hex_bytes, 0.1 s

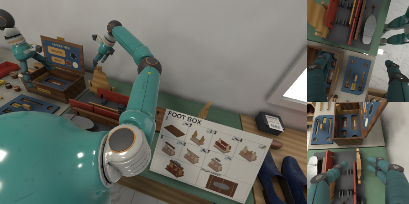R -261 447 812, -47 86 17, 30 -3 95, 45, tips 0 -32 145, 12 31 147, -12 31 147. L -471 440 621, 26 97 -2, -10 1 -99, 126, tips 0 75 145, 12 -74 147, -12 -74 147. Base. Camera 711, 7 66 75, 99 -11 0

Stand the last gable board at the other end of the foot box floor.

7BB8008758207F2810B7480080D8008007F38008007F3800800800800800800800000800800800800800800800800800800800800
